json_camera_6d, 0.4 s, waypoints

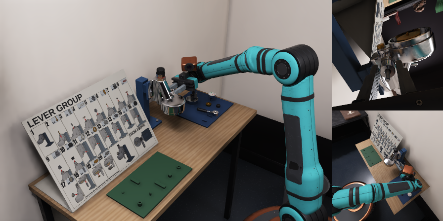R 25 -82 1472, -60 44 -67, 79 21 -57, 29. Base. Camera 906, -1 -84 -55
{"arm": {"position": [0.025, -0.082, 1.472], "rotation": [0.111, 0.875, 0.472, 0.793, 0.208, -0.573], "gripper": 0.029}, "base": [0.000, 0.000, 0.000]}

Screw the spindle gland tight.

{"arm": {"position": [0.026, -0.081, 1.472], "rotation": [-0.254, 0.690, 0.678, 0.762, 0.575, -0.299], "gripper": 0.003}, "base": [0.000, 0.000, 0.000]}
